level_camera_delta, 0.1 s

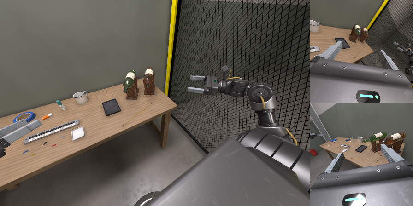R 196 295 480, -93 8 35, 34 -2 94, 110. L -421 282 205, 34 15 93, 90 -33 -28, 110. Camera 629, 0 68 74, 100 0 0

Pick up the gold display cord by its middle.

R500500500500500500490
